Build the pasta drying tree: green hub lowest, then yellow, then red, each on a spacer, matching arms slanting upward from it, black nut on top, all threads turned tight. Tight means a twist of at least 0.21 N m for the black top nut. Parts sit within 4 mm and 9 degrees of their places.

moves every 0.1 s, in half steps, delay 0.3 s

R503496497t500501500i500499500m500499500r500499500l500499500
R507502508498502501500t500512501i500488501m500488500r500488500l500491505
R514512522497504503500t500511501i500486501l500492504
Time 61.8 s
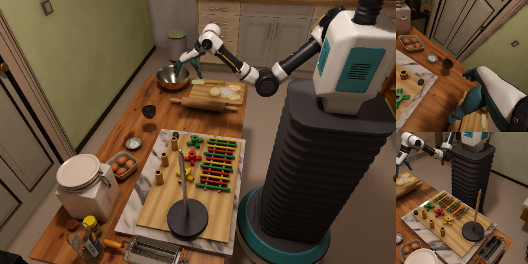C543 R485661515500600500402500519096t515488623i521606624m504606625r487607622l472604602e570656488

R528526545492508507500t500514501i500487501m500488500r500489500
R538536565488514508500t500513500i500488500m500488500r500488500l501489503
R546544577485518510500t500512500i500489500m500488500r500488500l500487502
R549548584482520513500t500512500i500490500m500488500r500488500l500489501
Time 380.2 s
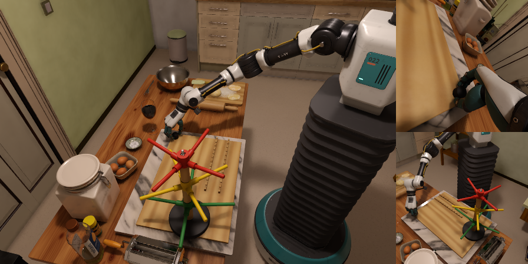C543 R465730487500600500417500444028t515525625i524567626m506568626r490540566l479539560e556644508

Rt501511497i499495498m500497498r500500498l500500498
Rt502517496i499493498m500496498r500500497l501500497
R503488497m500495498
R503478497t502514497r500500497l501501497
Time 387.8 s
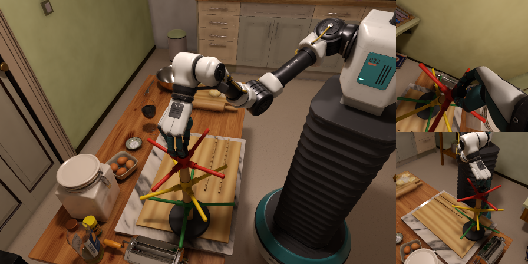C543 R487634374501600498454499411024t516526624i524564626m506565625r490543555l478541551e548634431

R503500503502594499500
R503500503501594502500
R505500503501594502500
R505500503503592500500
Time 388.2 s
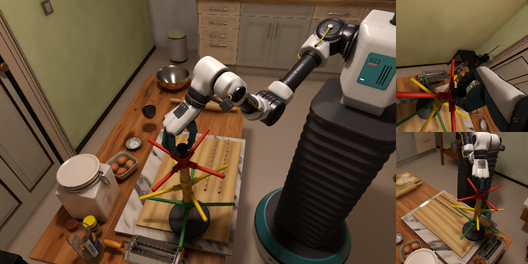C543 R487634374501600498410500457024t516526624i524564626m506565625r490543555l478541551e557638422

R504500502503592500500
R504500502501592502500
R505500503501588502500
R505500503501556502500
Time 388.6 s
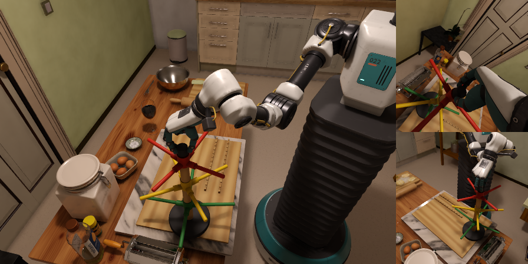C543 R487634374500600498402500521024t516526624i525564626m506565625r490543555l478541551e563633412

R505500503502524499500
hold
hold
R505500503500496500500t501510498i498493498m500496499
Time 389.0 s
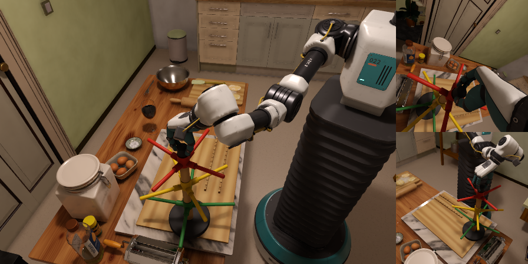C543 R487634374498600499424499565024t515526624i525564626m506565625r490543555l478541551e563620406

R505500503500490500500t500503499i499498499m500499499
R505500503500476500500t500499500i500501500m500501500
R504500502502458499500t500497500i500503500m500503500
R504500502502428499500t499496500i500504500m500505500
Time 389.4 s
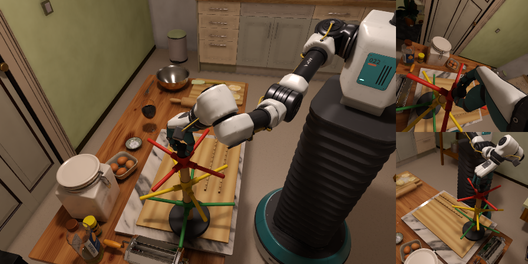C543 R487634374499600499423500564024t516526625i524564626m506565625r490543555l478541551e563620406

R503498500502402499500
R503496500500388500500t500499500i500502500
R501494502500384500500i500503500r500499501l500500501
R503494500500380500500t500501500r500498504l500499503
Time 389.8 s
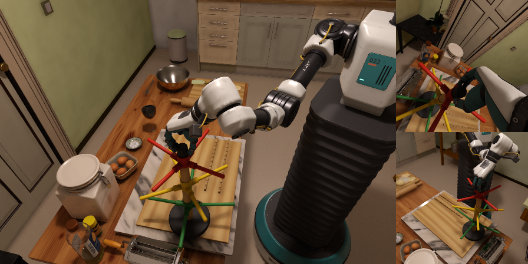C543 R487635374500600499405500530032t516522624i524569626m506569625r490543555l478541551e563628409

R503494500500380500500t499501500l501497504
R503494497500380500500i499500499r500498506l501498505
R504496499500380500500r500500504l500499503
R504494499500382500500r500500503l500500502
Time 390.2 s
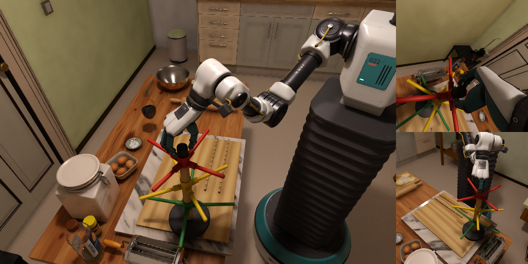C543 R487635374500600500414500450034t516522624i524572626m506571625r490542558l478541553e558637420

R504494502499384498500r500500502l500500502
R506492500499404498500r500500502
R506494500499428498500r500500502l501500502
R506494500499442498500r500500502
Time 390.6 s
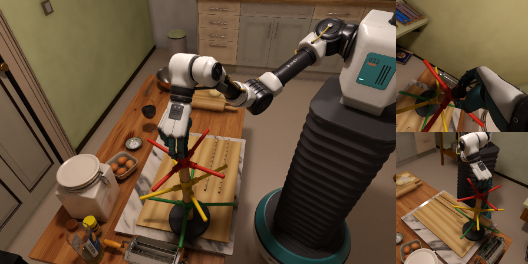C543 R487635374499600501481501402033t515522624i523571625m506571625r490541563l478539557e547632431

R504494502499446498500l500500501
R504494502500460500500r500499501l500500501
R506496500500478500500
hold
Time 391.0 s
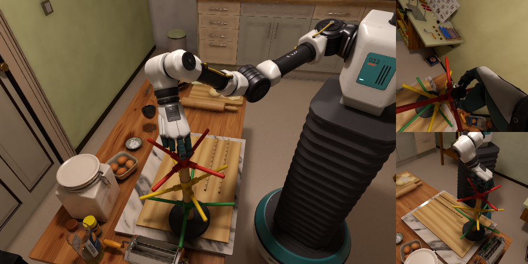C543 R487634374500600500533500405033t515522624i523571625m506571625r490541565l479539559e543617429

hold
hold
R505496503500504500500t500505500i500496500m500496500
R505496503500506500500
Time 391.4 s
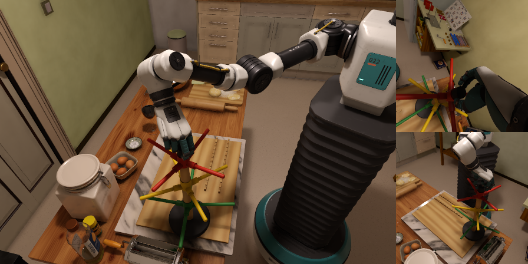C543 R487634374500600500546500411033t515522624i523571625m506571625r490540566l479539560e542607426

R504498502500508503500t500505500m500496500
R506496500498512501500t500499500i500496500m500495500
R506496500500524500500m500501500
R504496502500540500500t500502499i500501500m500499500
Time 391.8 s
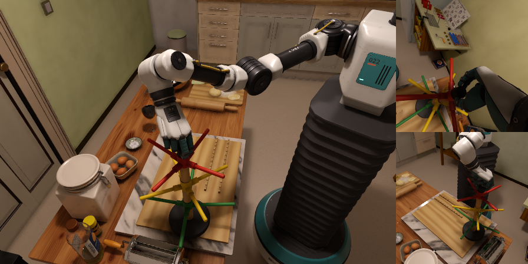C543 R487634374500600500543500410027t515525625i523568625m506568625r490540566l479539560e542609427

R503498500500562500500t501509498i500501500m500498499r500500499l500500499
R503498500500580500500t501513497i500497499m500495498r500500497l500500498
R504496502500594500500l501500497
R506496498500606500500t503512498i499495499m499495499r500500497
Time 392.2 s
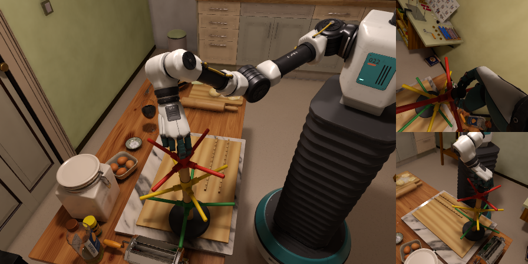C543 R487634374499600500523500403027t514525624i524567625m507567625r490540566l479539560e543617429

R506496498500614500500t503512497m499494498r500500497l501501497
R504496499500616500500i499495499r500500497
R503496497501620502500r500500497l500500498
R503496497501620502500r500500497l500500498
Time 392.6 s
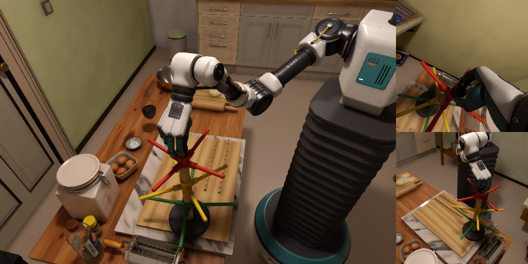C543 R487634374500600500455500411024t513527624i524567625m506566625r490540563l479539557e548633431

R503496497503618500500
R503496500503618500500r500501498l500501498
R503496500503614500500
R503494500501604502500
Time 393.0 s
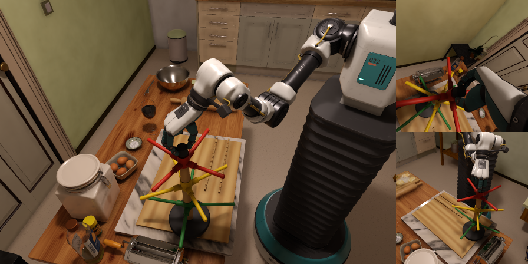C543 R487635374501600499403501474023t513527624i524566625m506565625r491540559l479539554e559637419

R503494500501592502500r499501499l500501499
R503494500503562500500
R501494502503528500500
Rr500501499l500501499
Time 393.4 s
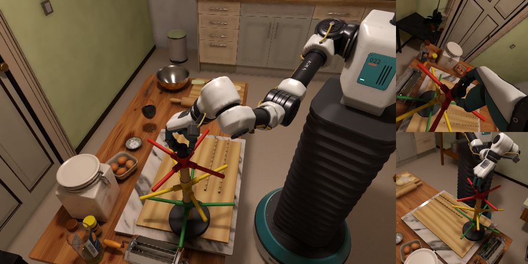C543 R487635374501600499412501548023t513527624i524566625m506565625r491541558l479540552e563627409

hold
hold
R501494502500496500500t502508498i500497499m500497499
R503494500500490500500t500501500i500499500m500499500
R501494502502474499500t500498500i500502500m500502500
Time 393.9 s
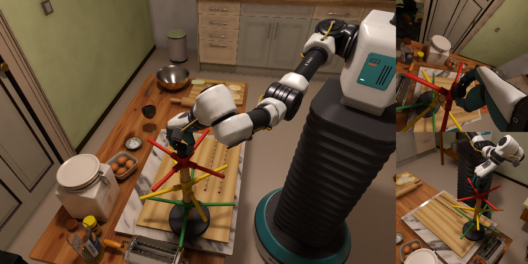C543 R487635374500600500424501565023t513527624i524566625m506565625r490542556l478542551e562619406

R503494500502456499500t500497500i500504500m500504500
R503496500500430500500
R503498500500406500500i500502500
R503496500500390500500m500501500r500499502l500498502
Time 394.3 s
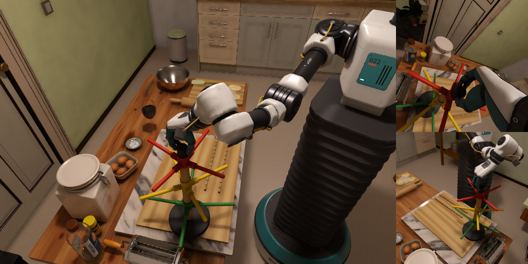C543 R487634374501600499419501558026t513525624i524567625m506566625r490542556l478542551e562621407

R503494500500384500500t501500500m500501500l501498503
R504496499498380501500t501500500
R504496499498378501500m500501500r500500502l501499502
R504496499500380500500i500501500r500501504l501498503
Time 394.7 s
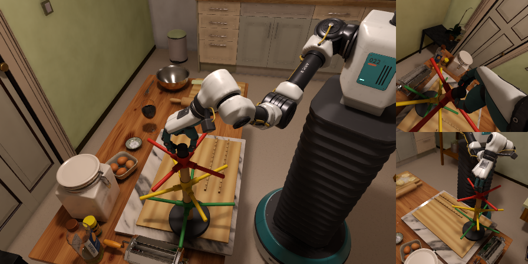C543 R487635374501600500400501501031t513523624i524570625m506569625r490542556l478542551e562633413

R504496499500380500500r500500504
R506496500499380498500r500500503l500500502
R504494502499382498500r500500502l500500502
R504494502499404498500t501500500r500500502
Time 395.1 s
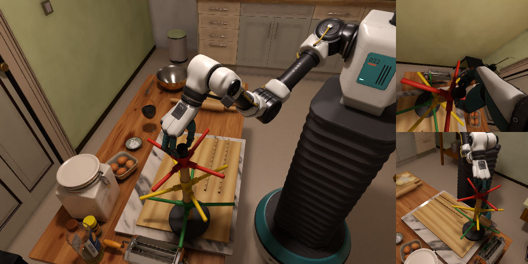C543 R487635374500600501434501425032t514523624i524570625m506570625r490541560l479539555e553636426

R506494500499430498500l500500502
R506494500499448498500r500500502
R506494500499452498500
R504496502500454500500r500499501l500501501
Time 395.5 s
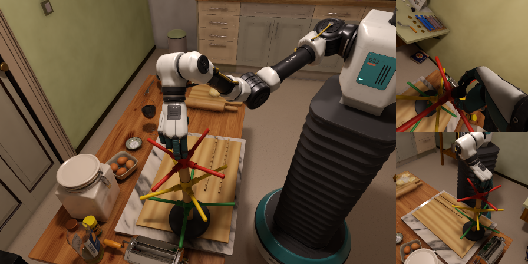C543 R487635374499600501507501400032t514523624i524571625m506570625r490541563l479538558e544624431

R504496502500468500500r500499501
hold
hold
hold
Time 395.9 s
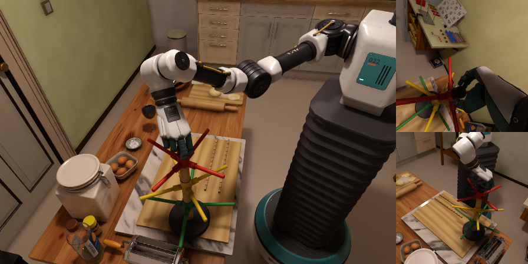C543 R487635374500600500542500409032t515523624i524571625m506570625r490541565l479539559e542610427

Rt500504500i500496500m500496500
R506496500500504500500
R506496500500508500500t500504500i500496500m500496500
R506496500500512500500t500499500i500496500m500496500
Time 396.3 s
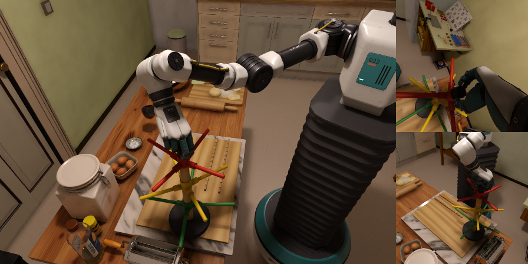C543 R487634374500600500547500412032t515523624i524571625m506570625r490540566l478539559e542606426

R504498502501526502500i500501500m500496500
R504496502501542502500t500503500i500499500m501500500
R504498502498562501500t501509499i499497499m500499499r500500499l501500499
R504496502498578501500t501510498i499496499m500497498r500500497l501500497
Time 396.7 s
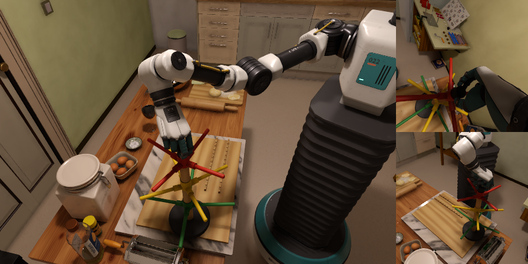C543 R487634374500600500541500409027t515524624i524567625m506566625r490540566l478539559e542609427

R506498500500590500500t501506498i500498499m500498499
R504496499500604500500t502506498i500497499r500500497
R506496498500612500500t502507498i499496499m500497499r500500497l500500498
R504496499500618500500t503509498i499495499l500500498
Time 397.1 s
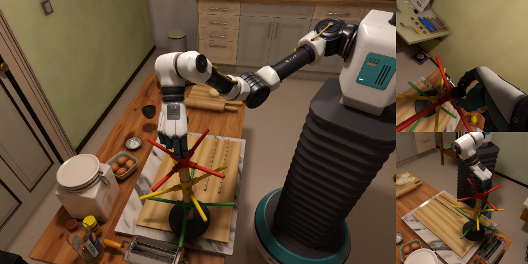C543 R487634374499600500495500400024t514527624i524567625m506565625r490540564l479539558e544625431

R504496499500618500500t503510498m500496499r500500497l500500498
R504496499501620502500t503511498i499495499r500500497l500501498
R504496499503620500500l500501498
R503496497503620500500t503512498i499494499m500495499r499501498l500501498
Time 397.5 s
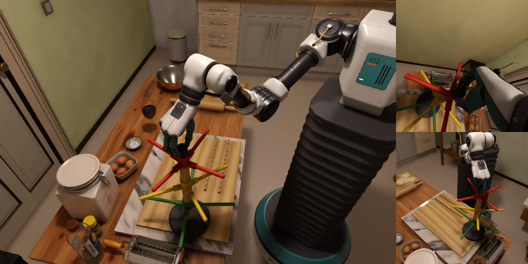C543 R487635374501600500425500434024t513527624i523566625m506565625r491540561l479540555e553637427

R503496497503614500500m500495498l500501498
R503496500501602502500
R503496500501594502500t504512497r500501499
R503496500503568500500
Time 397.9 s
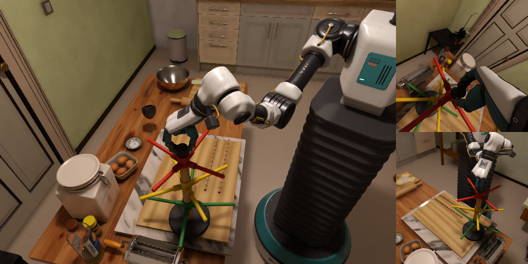C543 R487635374501600499401501513023t513527624i523566625m506565625r490540558l479541553e562633413

R503496500503532500500
Rt505512497r500501499
hold
hold
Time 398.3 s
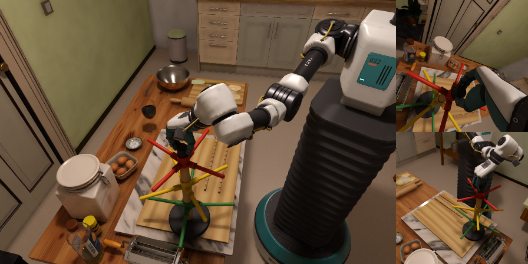C543 R487635374500600500423500564023t513527624i523565625m507564625r490541557l478541552e562620407

R502496499500496500500t503509498i500496499m500497499
R502496499500490500500t501503500i500499500m500499500
R502496499502474499500t500499500i500501500m500501500
R502496499502456499500t500497500i500503500m500504500
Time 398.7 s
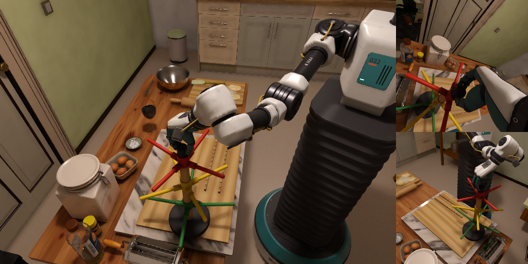C543 R487635374500600500424500565023t514526624i523565625m507564625r490542556l478541551e562619406

R502496499500428497500t500497500i500504500
R503496500499404498500
R504496502500390500500m500502500r500500501
R504494502501384502500r500499502l500499501
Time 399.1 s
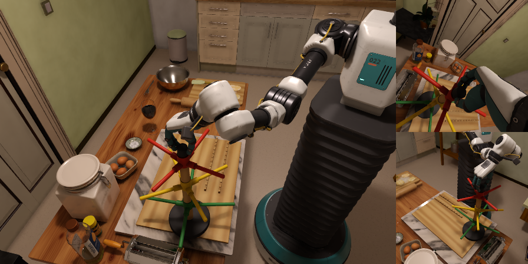C543 R487635374500600500411500546028t514524624i524568625m506567625r490542556l478541551e563623408

R504494499500380500500
R504496499500380500500m500501500r500500503l500499502
R504496499497380500500t501500500r500500504l501499505
R504494499499378498500i500501500r500499503
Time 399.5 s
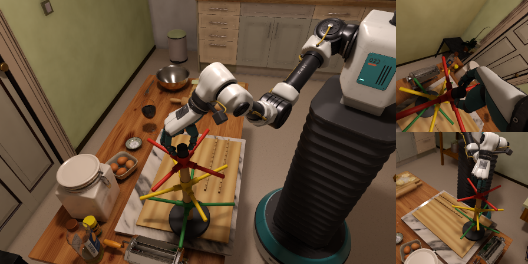C543 R487635374500600501405501469032t514522625i524570626m507570625r490541558l478541552e560636417

R506494500499380498500r500500502l500500502
R504494502499384498500r500500502l500500502
R504494502499404498500t500501500r500500502
R506492500499432498500r500500502l501499503
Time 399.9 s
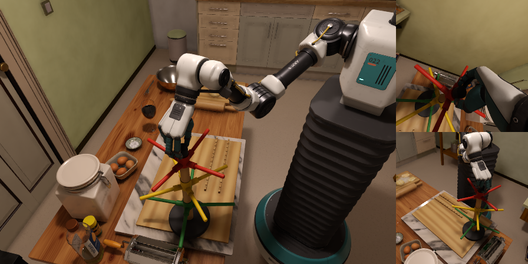C543 R487635374499600501461501408033t515522625i524571626m507570625r490541562l479539557e550635429

R506494500499450498500r500500502l500500502
R504496502499456498500r500500502l500500501
R504496502500456500500
R506496500498462501500r500499501
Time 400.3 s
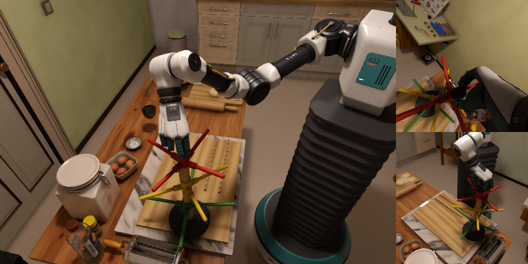C543 R487635374499600501521501402033t515523625i524571626m507570625r490541564l479539559e543621430

R506494500498478501500
R504496502500492500500
hold
hold
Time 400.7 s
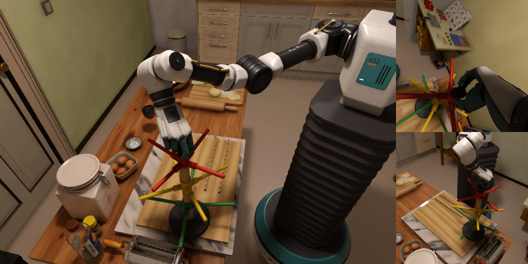C543 R487635374500600500548500412032t515523625i524571626m507570625r490540566l478539559e542607426

hold
hold
R507496502
R508496501
hold
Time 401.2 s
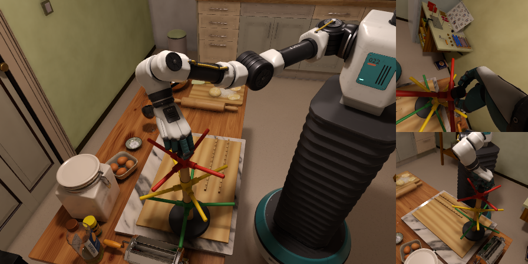C543 R487634374500600500549500413032t515523625i524571626m507570625r490540566l478539559e542604426

R507498502
hold
Rt501500500
Rt501503500i500497500m500499501
